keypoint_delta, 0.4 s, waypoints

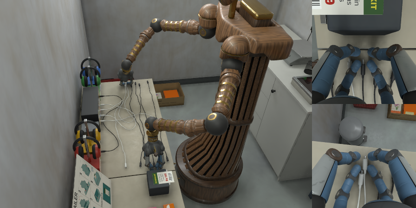R -250 1355 1960, -13 86 49, 84 36 -41, 30, tips 0 -25 179, 25 0 179, 0 25 178, -25 0 179. L 2 1359 1063, 6 93 -35, -60 -25 -76, 28, tips 0 25 179, 26 1 179, 2 -22 178, -22 1 178. Base. Camera 1381, 0 63 77, 100 -1 0

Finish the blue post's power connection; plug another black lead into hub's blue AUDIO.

R501501501493497502501501499t500500500i500500500m500500500r500500501 L493507543501475464509490467t500499500i499500499m497494502r494498502 B500500500
